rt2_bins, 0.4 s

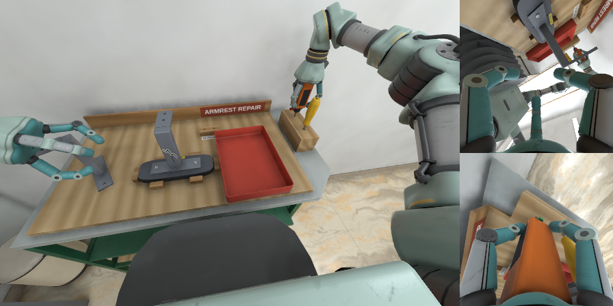R 614 -355 986, 1 0 -100, -100 -4 -1, 42, tips 0 -29 146, 28 16 146, -23 12 146. L 376 252 1052, 1 -85 -53, 100 -3 7, 62, tips 0 39 141, 34 -19 141, -34 -19 141. Base. Head -8 48. Camera 103 -11 1316, 66 -10 -75, -15 -99 0

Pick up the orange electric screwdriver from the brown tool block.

0 128 128 137 128 128 128 206 128 128 128 128 128 128 128 128 128 128 128 128 128 128 128 144 128 128 128 128 128 128 128 128 128 128 128 128 128 128
